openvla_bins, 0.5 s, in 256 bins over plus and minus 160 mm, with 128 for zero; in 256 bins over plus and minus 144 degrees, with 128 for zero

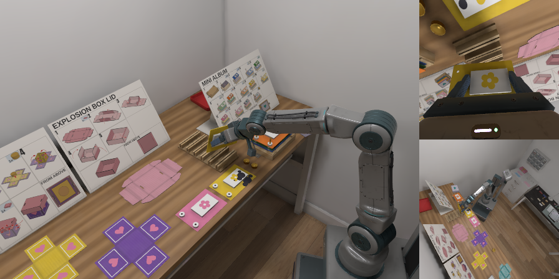R 55 4 1256, -48 27 83, -80 24 -55, 89. Base. Camera 924, -5 -77 -63

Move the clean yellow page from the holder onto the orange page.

173 91 113 105 140 169 183 128 128 128
